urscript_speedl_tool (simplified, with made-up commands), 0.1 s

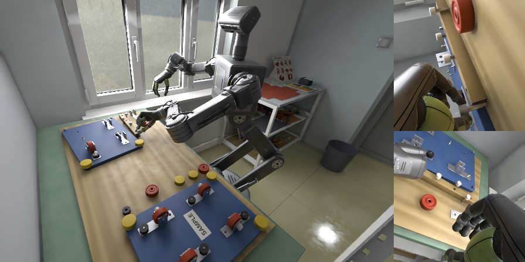R -184 391 1048, 1 100 -1, -88 0 -47, 27, tips 15 26 125, 21 67 125, 4 68 125, -12 68 122, -28 70 109. L -267 513 807, -51 53 -68, 80 0 -61, 4, tips 15 -31 124, 16 -58 126, 6 -43 71, -10 -40 62, -21 -39 56. Base. Camera 565, 4 52 85, 100 -8 0

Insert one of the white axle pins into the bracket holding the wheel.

right: speedl(in_tool([0.000, 0.000, 0.000, 0.00, 0.00, 0.00]), a=5)
right: rq_move(185)
right: set_thumb([0.000, 0.000, 0.000])
right: set_index([0.000, 0.000, 0.000])
right: set_middle([0.000, 0.000, 0.000])
right: set_ring([0.000, 0.000, 0.000])
right: set_little([0.000, 0.000, 0.000])
left: speedl(in_tool([0.000, 0.000, 0.000, 0.00, 0.00, 0.00]), a=5)
left: rq_move(255)
left: set_thumb([0.000, 0.000, 0.000])
left: set_index([0.000, 0.000, 0.000])
left: set_middle([0.000, 0.000, 0.000])
left: set_ring([0.000, 0.000, -0.016])
left: set_little([0.000, 0.000, 0.000])
set_base([0.000, 0.000, 0.00])
